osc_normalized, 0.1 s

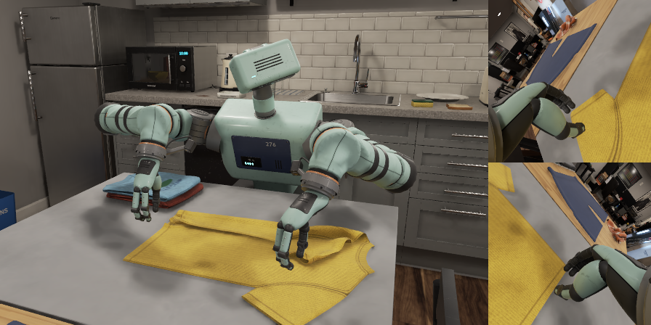R 654 -96 882, -9 0 -100, 99 7 -9, 28, tips 12 19 105, 18 59 105, 3 60 105. L 743 244 885, 0 0 -100, -94 35 0, 29, tips 13 -19 104, 17 -60 105, 3 -61 105. Base. Camera 1370 388 1242, -90 -34 -28, -35 94 0

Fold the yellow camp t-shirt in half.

[0.043, -0.004, -0.010, -0.006, -0.017, -0.010, 0.30, 0.000, 0.000, 0.000, 0.000, 0.000, 0.000, 0.000, 0.000, 0.000, 0.043, 0.003, -0.015, 0.002, 0.003, 0.102, 0.27, 0.000, 0.000, 0.000, 0.000, 0.000, 0.000, 0.000, 0.000, 0.000, 0.000, 0.000, 0.000]
